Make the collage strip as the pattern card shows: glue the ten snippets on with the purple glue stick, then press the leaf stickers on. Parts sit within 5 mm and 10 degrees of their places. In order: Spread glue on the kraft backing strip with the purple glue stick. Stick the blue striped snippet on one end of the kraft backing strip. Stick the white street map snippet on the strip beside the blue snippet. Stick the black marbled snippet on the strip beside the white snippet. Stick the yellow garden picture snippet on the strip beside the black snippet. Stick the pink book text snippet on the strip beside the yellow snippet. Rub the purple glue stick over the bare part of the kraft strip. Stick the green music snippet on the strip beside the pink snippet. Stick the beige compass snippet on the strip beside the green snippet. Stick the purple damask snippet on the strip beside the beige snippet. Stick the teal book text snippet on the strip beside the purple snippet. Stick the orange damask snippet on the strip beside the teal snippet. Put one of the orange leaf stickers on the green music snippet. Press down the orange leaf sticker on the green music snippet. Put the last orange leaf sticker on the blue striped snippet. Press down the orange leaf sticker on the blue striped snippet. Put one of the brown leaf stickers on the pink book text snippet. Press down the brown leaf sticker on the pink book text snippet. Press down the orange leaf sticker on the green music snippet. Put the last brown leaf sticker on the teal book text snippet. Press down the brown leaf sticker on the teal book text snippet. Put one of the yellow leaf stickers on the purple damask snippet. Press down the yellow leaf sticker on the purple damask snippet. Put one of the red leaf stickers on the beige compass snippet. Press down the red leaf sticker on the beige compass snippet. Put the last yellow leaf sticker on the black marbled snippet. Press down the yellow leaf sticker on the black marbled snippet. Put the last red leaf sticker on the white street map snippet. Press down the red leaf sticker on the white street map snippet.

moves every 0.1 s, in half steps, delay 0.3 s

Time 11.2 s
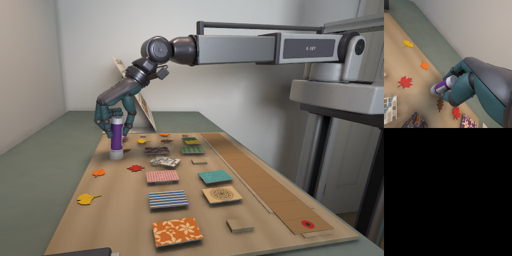C515 R455540383500600500413500451018t515528621i523563623m505561622r492530574l483531566e499488412

R509468496500496500500t502518494i498490497r500499496l501499496
R532462486500490500500t501512496i498493498m500494498r500499496l501500496
R557470472500482500500r500499496
R581484461500474500500r500499496
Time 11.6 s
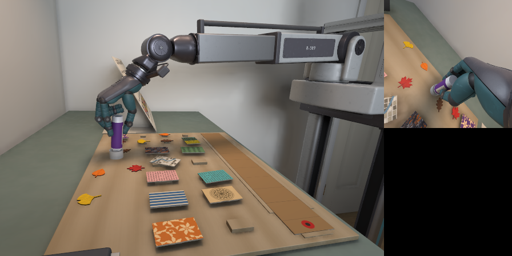C515 R456537383500600500413500450018t516528622i524562623m506560622r492529570l484530561e500485412

R593496454500470500500t501515495i499492498m500493497l500501499
R601500451499468498500t501513496m500494497r500500497
R601502451499466498500t501516495i499491498m500493497
R601502451499466498500t501518494m500492496r500501498
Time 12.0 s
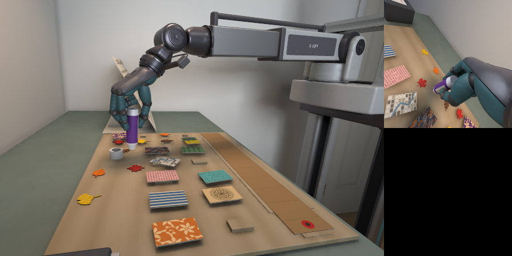C515 R471533376499600500423500437019t516528622i523563623m505560622r492528566l484531558e512482409

R601502451499466498500t501519493i498490497m500491496
R601502451499466498500r500501498
R600502449499466498500
R600502449500466497500i498489497
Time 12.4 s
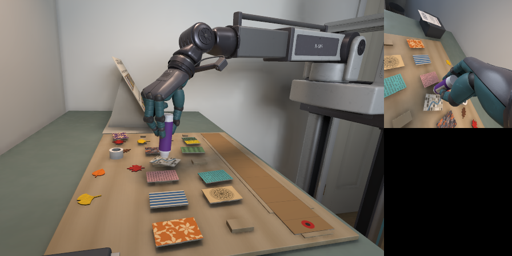C515 R492533366499600500440500420018t515528621i524563623m506560622r492528565l483531557e527482404

R601502451500466497500
R601502451499466498500
R600502449499468498500
R600502449499468498500
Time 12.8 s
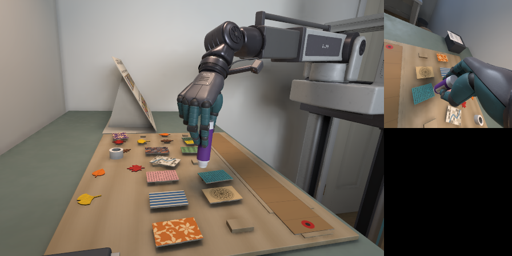C515 R514534355500600501461500408018t515528621i524563623m506560622r492529564l483531557e540482398

R597502452499468498500
R589502458499470498500
R575504463499474498500
R557512472500480497500
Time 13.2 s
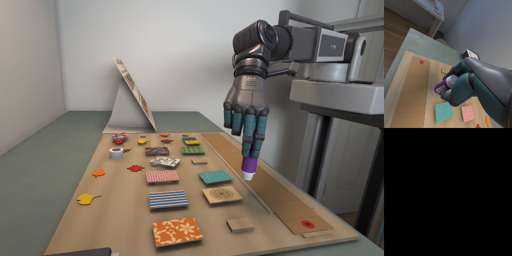C515 R535534345499600500483500401018t515528621i523563623m506560622r492529564l483531557e553483391

R537520479500486497500
R516524491t500517494
R503524498t500512497i499492498m500494498r499500498
R498520501
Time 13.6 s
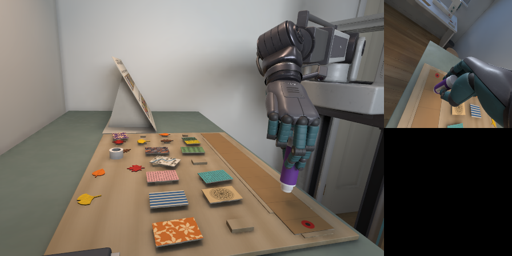C515 R548537339500600501498501400018t515528621i523563623m506560622r492529564l483531557e560485386

R498514501
R497508502
Rt500513496
Rt501515495i498491498m500493497
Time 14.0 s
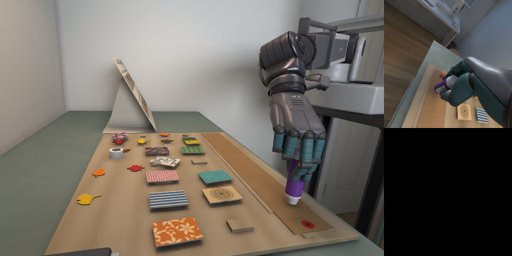C515 R549541338500600500499500400019t515528622i524563623m506560623r492528564l483531557e560488386

Rt501517494i498490497m500492496
Rt501518494i498489497m500491496
hold
R498502501
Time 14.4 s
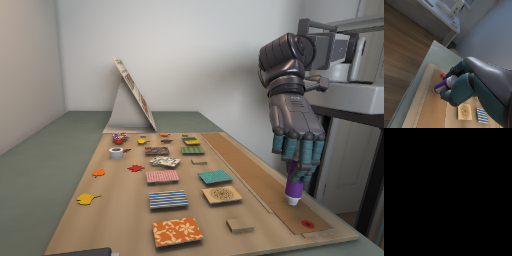C515 R549541338500600500499500400018t515528621i524563623m506560623r492528564l483531557e560488386

hold
R496502498
R492504483
R490504470
R490502467
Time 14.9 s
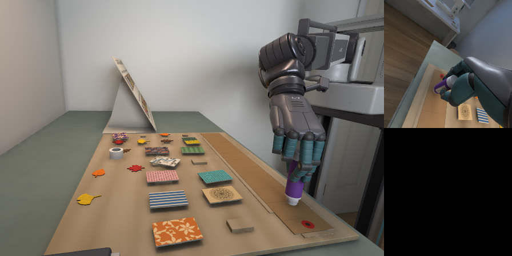C515 R549541338500600500499500400018t515528621i524563623m506560622r492528564l483531557e560488385

R493500470
R496492475
R496486488
R490484517t502514496i498491498m500493497
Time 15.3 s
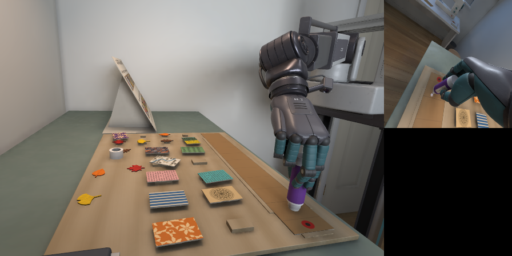C515 R547541332500600501499501400018t514528621i524562623m506560622r492528564l483531557e559488379

R485490544t502512496i499492498m500494497
R485498559m500494498
R486506558
R491514542
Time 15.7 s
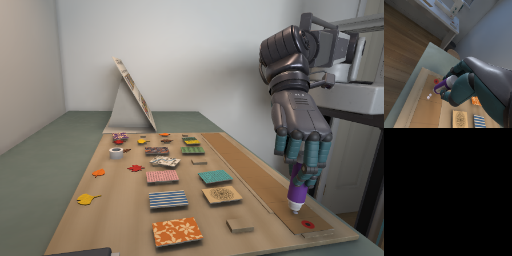C515 R546538334500600500499500400018t515528621i523563623m506560622r492528564l483531557e558486382

R495516526500500500500
R498510524
R501504527
R500504530t501514496
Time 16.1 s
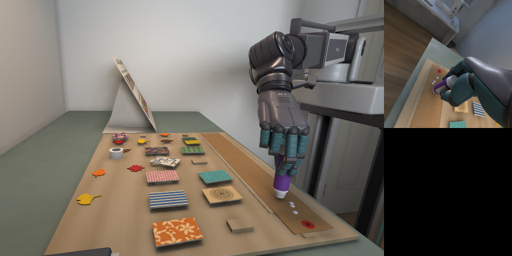C515 R544541343500600500499500400019t515527621i524562623m506560623r492528564l483531557e557488390

R497500530t502516495i498490497m500492496
R498492527t502518494i498489497m500491496
R498486527m500492496
R493486540t501513497i498493498m500495498
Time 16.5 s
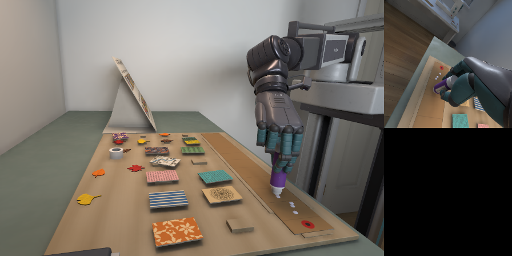C515 R544541349500600500499500400018t515528621i524562623m506560623r492528564l483531557e557488395

R487492555
R482498559
R485506546
R492514519
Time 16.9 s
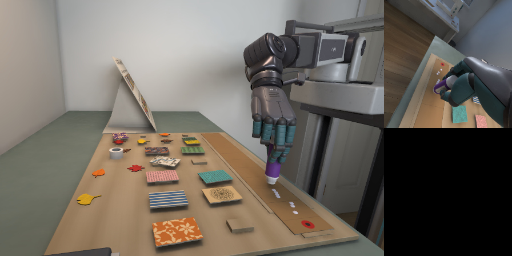C515 R543539357500600500499500400019t515527622i524562622m506560622r492528564l483531557e557486402

R495516494
R496510478
R498504474t502513496i499492498
R498502471t502516495i499491498m500493497
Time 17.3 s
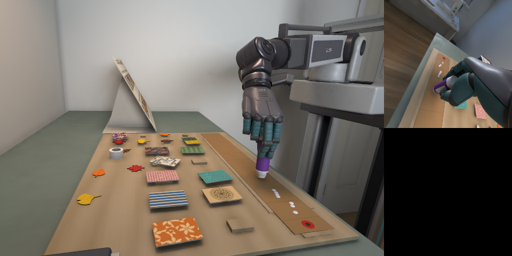C515 R541541361500600500499500400019t515527622i523563622m506560622r492528564l483531557e556488406

R497500472t502518494i498490498m500492497
R497492477t502519493i498489497m500491496
R496486491t502518494m500492496
R492486516t501512497i499492498m500495498
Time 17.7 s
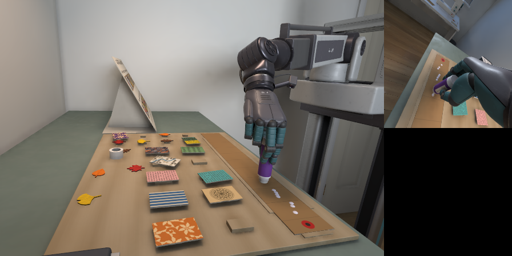C515 R541541356500600500499500400018t515528622i524563623m506560622r492528564l483531557e555488401

R486490541
R484498558t501512496i498492498
R486506558
R493514543
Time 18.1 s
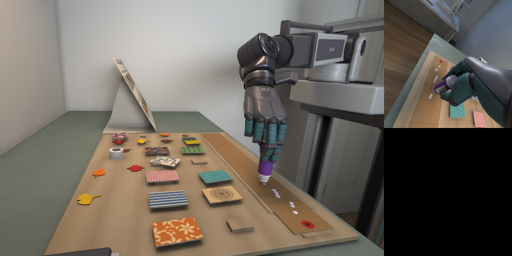C515 R540539358500600500499500400019t515527622i524563623m506560623r492528564l483531557e554486403

R496516528
R498510524
R498504527
R500504530t501514496i499491498m500494498
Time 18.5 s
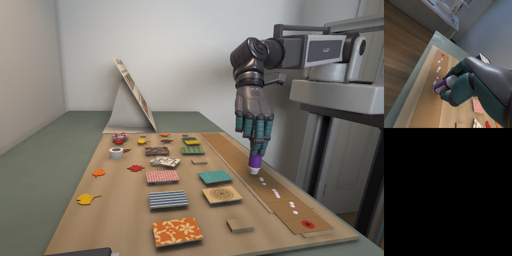C515 R538541367500600500499500400019t515527622i523563623m506560623r492528564l483531557e554488411

R500500530t502516495i499490497m500493497
R498492527t502518494i498488497m500491496
R495486526i498489497m499492496
R490486540t501512497i498492498m499495498
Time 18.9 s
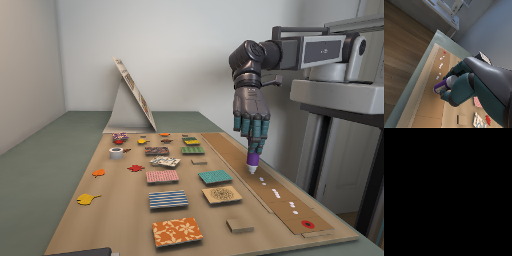C515 R539541372500600500499500400019t515528621i524563623m506560623r492528564l483531557e554488416

R487492555
R485498559
R487506545t501513496
R492514519t501514496m500495498
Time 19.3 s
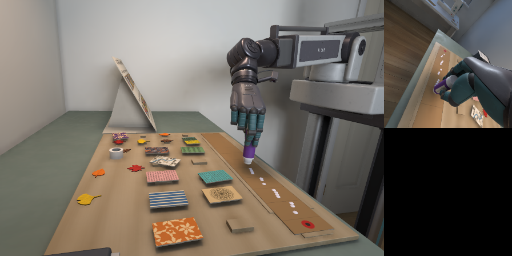C515 R537539380500600500499500400019t515527622i523562623m506560622r492528564l483531557e554486423

R495518494
R496510478
R497502472i499491498m500494498
R498502471t502517494i499490497m500493497
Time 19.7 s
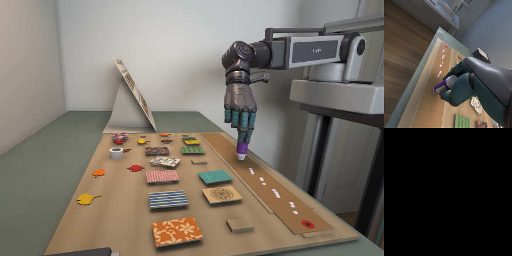C515 R535541385500600500499500400019t515527622i523562623m506560622r492528564l483531557e552488427

R499498473t502519494i498489497m500492497
R497482477
R497472482t502515496i498491498m500494498
R497480492t502512496i499492498m500495498
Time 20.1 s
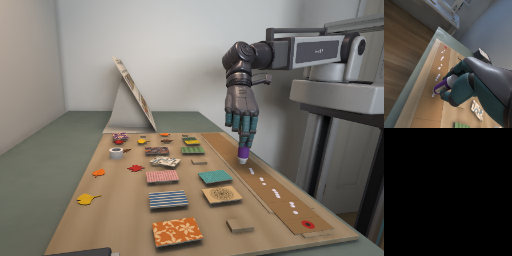C515 R535541380500600500499500400018t515528622i524562623m506560622r492528564l483531557e552488421

R499492498
hold
hold
hold
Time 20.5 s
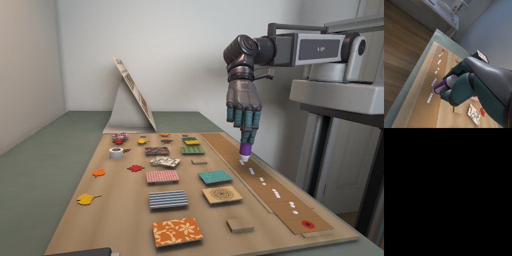C515 R535537377500600500499500400019t515527622i523563623m506560623r492528564l483531557e552485419

R488490504497504500500
R475482504497508500500
R453484508497516500500
R434494510497524500500
R418498512496532501500
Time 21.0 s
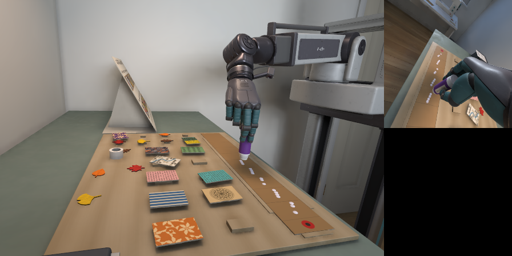C515 R533535377500600499496499400019t515527622i523563623m506560623r492528564l483531557e551484420

R410500510494534502500t501515496i498491498
R407500510494536502500t501517495i498489497m500493497
R406500511495536504500t501519494i498488497
R407500513494536505500m500492497
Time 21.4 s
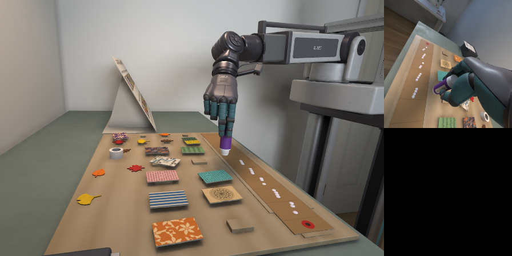C515 R518534379500600496476496403019t515527622i523563623m506560623r492528564l483531557e542484422

R408500512494536505500
R408500512494536505500
R408500512496536505500
R408500512496536505500
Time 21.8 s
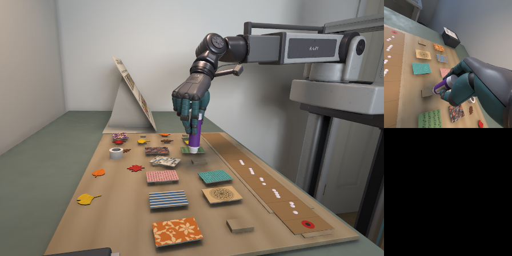C515 R499534381497600492453492412018t515528622i523562623m506560623r492528564l483531557e532485423

R408500512496536505500
R408500512495536506500
R410502510495536506500
R419502509496532505500
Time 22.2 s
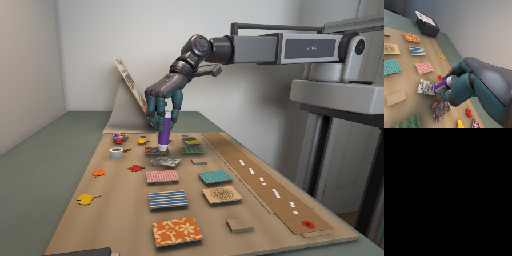C515 R480534383492599491432488427018t515527622i523562623m506559623r492528564l483531557e522486422

R430500508499528506500
R442498506499522506500
R455500504498518504500
R475500504t502515495i499490497m500494497
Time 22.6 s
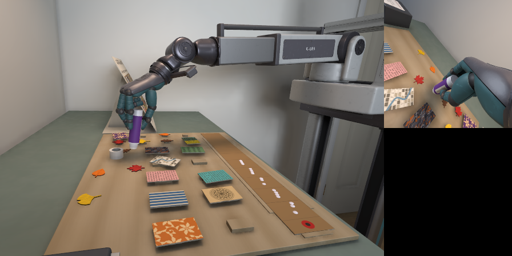C515 R463534384487599490418484445018t515527622i523562623m506559623r492528564l483531557e512488419

R491500502500504503500t501513496i499491497m500495497
Rt501512497i499492498m500496498
Ri498492498
hold
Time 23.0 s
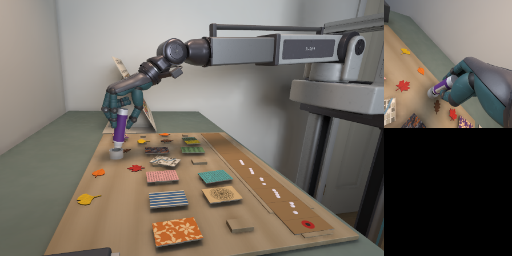C515 R457534385485598490414482452018t515527622i524562623m506560622r492528564l483531557e509488417

hold
R494508502
R490516500
R492520499
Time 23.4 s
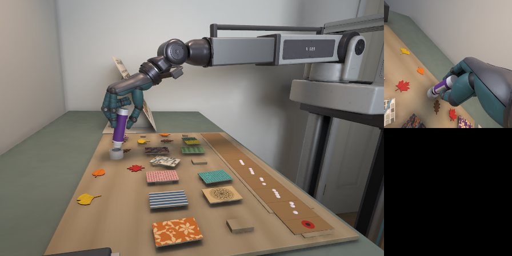C515 R457534385484598491414482452019t515527622i523562623m506560622r492528564l483531557e509488417

R496516501
R502510503
R504506505502500499500
R498506501504500492500
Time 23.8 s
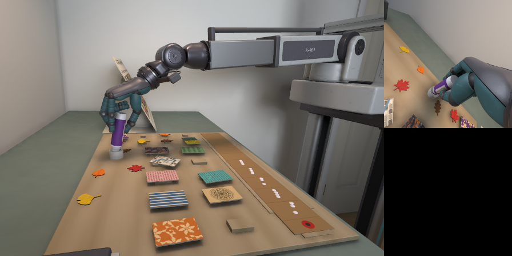C515 R456538384484598491414482452019t515527622i523562623m506560622r492528564l483531557e508491417

R490508497508500484500
R485508494510500480500
R485508494510500480500
R490506497505500486500
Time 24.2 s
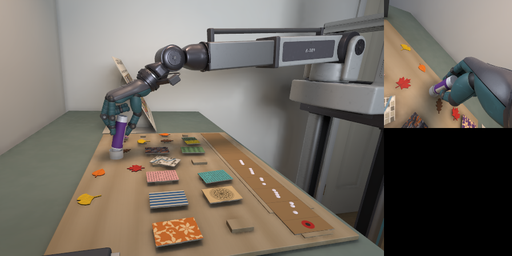C515 R456539384489599493413487452019t515527622i523562623m506560622r492528564l483531557e505491416

Rt502514496i499491498m500495498
Rt502516495i499490497m500494497
Rt502518494i498489497m500493497
Rt502514496i498491498m500494498r500500499
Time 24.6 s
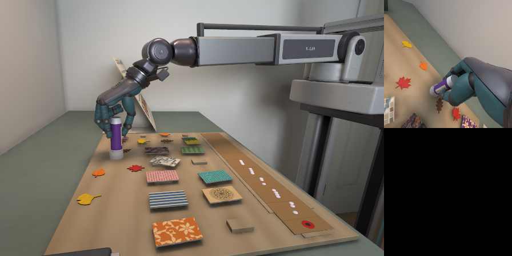C515 R454540384499600498413498451019t515527622i523562623m506560622r492528564l483531557e499489413

R498504501t501505499i499497500m500498500l500499500
R498506501t500499500i501500500m500501500r499500500l499500500
Rt500499500i500501500r499500500l500501500
R500504500t500499500m500501500r500501500l501501500
R500500500t500499500i500501500m500501500r501500500l501500500
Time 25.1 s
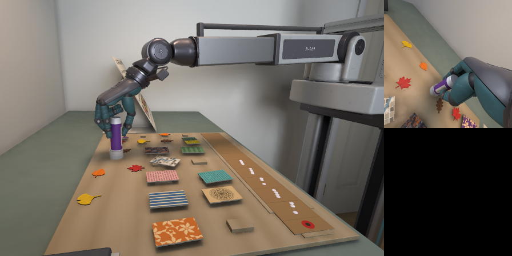C515 R454540384499600498413498451019t515527622i523563623m506560623r492528564l483531556e499489413

R500496500t500497500i500504500m500503500
R500496503t500494500i500509500m500510500r500500503l500499504
R500494503t500492500i500511500m500514500l500499507
R498484501t500490500i500511499m500514500r499502509l500500506
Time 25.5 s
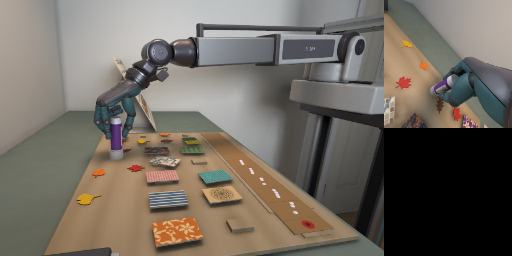C515 R454541384499600498413498451023t515525622i524564623m506562623r492529565l483532556e499489413

R498470501t501493500i500508500m500510500l500501508
R498454501t501497500m500505500r499501505l500501505
R498442501i500502500r500501503l500501504
R498440501t500501500r500501503
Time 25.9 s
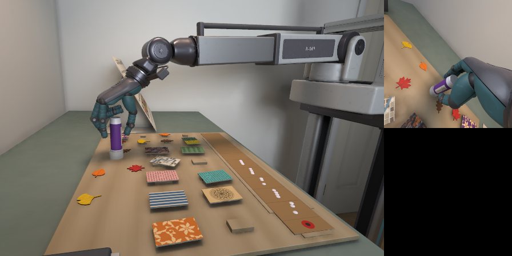C515 R454538384499600498413498451046t515516622i524577623m506577623r492530571l482531562e499486413

R498448501r500501503l500501502
R498468501l500501502
Rl500500503
Rl500500503
